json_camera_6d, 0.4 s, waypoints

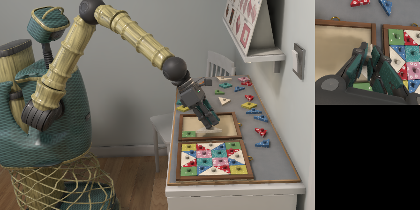R 194 58 1304, 58 81 13, -34 38 -86, 11. Base. Camera 629, -9 -92 -37
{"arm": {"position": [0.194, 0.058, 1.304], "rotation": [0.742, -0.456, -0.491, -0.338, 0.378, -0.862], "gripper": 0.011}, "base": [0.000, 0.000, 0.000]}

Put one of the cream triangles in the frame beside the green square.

{"arm": {"position": [0.196, 0.077, 1.310], "rotation": [0.742, -0.455, -0.492, -0.338, 0.379, -0.862], "gripper": 0.000}, "base": [0.000, 0.000, 0.000]}
